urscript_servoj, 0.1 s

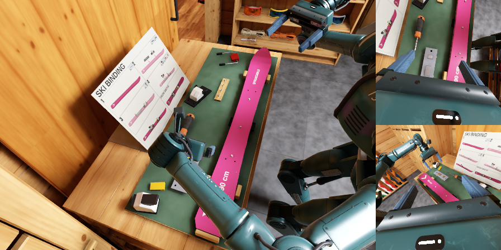R joints 61 41 -12 139 -93 84 27, 355 -96 354, 50 78 -38, 83 -56 -4, 110. L joints 89 54 -80 80 -56 80 -64, 526 228 169, 1 -64 -77, -100 -1 0, 110. Torso joints 360. Base. Camera 346 584 745, 30 -56 -77, -92 -39 -7
servoj([1.0639, 0.7215, -0.2029, 2.4290, -1.6310, 1.4602, 0.4736]) # right
rq_move(0) # right
servoj([1.5561, 0.9505, -1.4045, 1.3949, -0.9839, 1.4044, -1.1244]) # left
rq_move(0) # left
set_torso([0.360])
set_base([0.000, 0.000, 0.0000])

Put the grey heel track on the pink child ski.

servoj([1.0590, 0.7248, -0.1955, 2.4305, -1.6266, 1.4592, 0.4711]) # right
servoj([1.5577, 0.9497, -1.4048, 1.3984, -0.9853, 1.4035, -1.1203]) # left
set_base([0.018, 0.023, 0.0215])
